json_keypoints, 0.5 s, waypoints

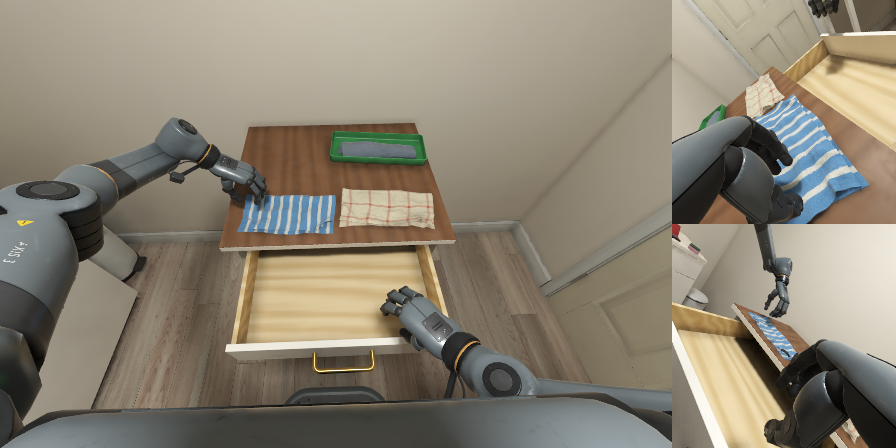R 286 -132 876, 32 17 -93, 79 50 36, 36, tips 17 20 123, 26 73 124, 6 73 124, -15 73 121. L 641 233 862, 0 -3 -100, 4 100 -3, 34, tips 17 -22 123, 26 -72 125, 6 -72 125, -15 -72 121. Base. Head -2 54. Camera 123 -2 1440, 59 -2 -81, -3 -100 0
{"right": {"points": [247.6, -152.6, 987.7, 263.6, -146.0, 865.7, 307.7, -117.9, 885.8], "thumb": [16.7, 20.4, 123.2], "index": [25.9, 72.5, 124.2], "middle": [5.6, 73.2, 124.0], "ring": [-15.0, 73.4, 120.9]}, "left": {"points": [640.4, 237.1, 981.5, 641.9, 259.8, 860.7, 639.5, 206.1, 862.5], "thumb": [16.8, -21.9, 123.5], "index": [25.8, -72.3, 125.0], "middle": [5.6, -72.0, 124.7], "ring": [-14.8, -72.3, 121.2]}, "base": [0.0, 0.0, 0.000], "head": [-0.029, 0.942]}

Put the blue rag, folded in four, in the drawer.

{"right": {"points": [452.3, -235.5, 1025.6, 449.6, -248.9, 903.2, 475.0, -199.9, 909.9], "thumb": [16.8, 20.3, 123.2], "index": [26.3, 73.2, 124.1], "middle": [5.6, 73.3, 124.0], "ring": [-15.0, 72.7, 121.0]}, "left": {"points": [640.5, 237.3, 981.6, 641.9, 259.8, 860.7, 639.5, 206.3, 862.6], "thumb": [16.9, -21.7, 123.5], "index": [26.3, -72.3, 125.0], "middle": [5.6, -72.3, 124.6], "ring": [-14.9, -72.6, 121.2]}, "head": [-0.031, 0.943]}
